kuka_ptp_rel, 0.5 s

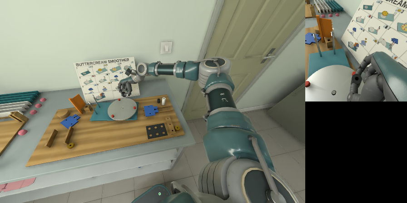R joints 97 46 -110 80 126 -38 0, 636 -110 112, -20 43 -88, 91 42 0, 8, tips 18 30 107, 18 62 108, 7 45 63, -10 41 57, -22 41 51. Torso joints 708. Base. Head -29 46. Camera 125 -43 551, 61 -33 -72, -48 -88 0

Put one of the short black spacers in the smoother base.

PTP_REL {A1 0.90, A2 -17.37, A3 3.20, A4 -13.94, A5 3.10, A6 -4.93, A7 0.80}
GRIP(0.0)
SET_ring({ring_x -0.8, ring_y 1.5, ring_z -1.3})
SET_little({little_x -0.3, little_y 0.9, little_z -0.8})
